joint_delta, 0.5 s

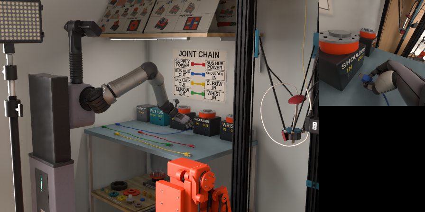R joints 127 25 20 98 69 60 -1, 596 -277 907, 60 -3 -80, -4 -100 0, 4, tips 14 28 104, 13 52 105, 6 38 53, -8 36 47. Torso joints 733. Base. Camera -1001 -1725 1401, 67 72 -17, 73 -68 0

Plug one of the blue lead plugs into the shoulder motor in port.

R469484506439495467443496t500509497i501490497m500500500r500500500 B500500500
